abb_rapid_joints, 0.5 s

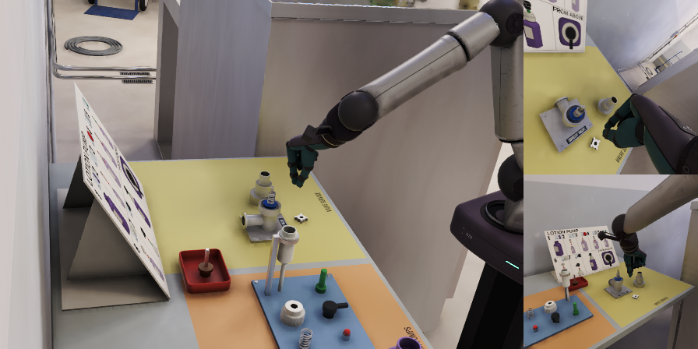R joints 55 24 38 102 -60 56 96, 467 -287 113, 0 0 -100, 11 -99 0, 0, tips 15 39 125, 16 52 126, 6 44 75, -10 41 66, -21 39 60. Torso joints 619. Base. Camera 1341 668 821, -55 -68 -48, -81 57 11
MoveAbsJ [55.2,23.8,37.9,101.7,-60.2,56.3,96.2], vmax, fine, tool0;
g_MoveTo 0.0;
Set_thumb [15.1,39.4,124.9];
Set_index [16.4,52.4,125.9];
Set_middle [6.4,43.6,74.5];
Set_ring [-10.1,40.6,66.3];
Set_little [-21.2,38.9,59.9];
Set_torso [618.8];
Set_base [0.0,0.0,0.0];

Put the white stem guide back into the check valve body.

MoveAbsJ [55.6,23.4,37.0,105.4,-62.1,53.3,98.6], vmax, fine, tool0;
g_MoveTo 9.2;
Set_thumb [14.9,25.4,124.4];
Set_index [14.7,68.7,126.4];
Set_middle [6.4,43.6,73.5];
Set_ring [-10.1,40.6,65.3];
Set_little [-21.2,38.9,58.9];
Set_base [0.0,-0.1,0.0];
